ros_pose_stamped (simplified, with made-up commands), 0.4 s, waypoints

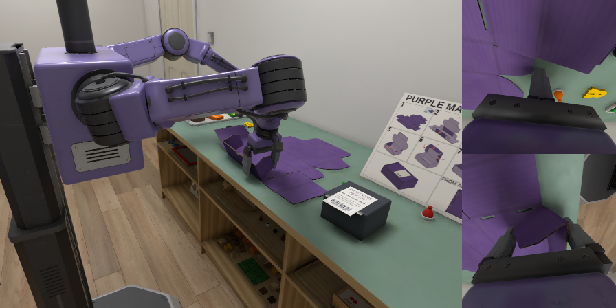R 507 -80 835, 1 18 -98, -100 2 0, 94. L 683 192 828, 20 5 -98, 2 100 5, 0. Base. Camera 9 -788 1274, 44 80 -42, 88 -48 1
right_pose: {position: {x: 0.5074, y: -0.0795, z: 0.8355}, orientation: {x: -0.699, y: 0.710, z: 0.060, w: 0.064}}
right_gripper: {position: 0.0938}
left_pose: {position: {x: 0.6835, y: 0.1922, z: 0.8284}, orientation: {x: 0.012, y: 0.994, z: 0.025, w: 0.103}}
left_gripper: {position: 0.0000}
base: {forward: 0.0000, left: 0.0000, turn_left: 0.000}

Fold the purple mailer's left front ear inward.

right_pose: {position: {x: 0.5123, y: -0.0886, z: 0.8955}, orientation: {x: -0.696, y: 0.713, z: 0.062, w: 0.064}}
left_pose: {position: {x: 0.6836, y: 0.1925, z: 0.8284}, orientation: {x: 0.012, y: 0.994, z: 0.024, w: 0.103}}
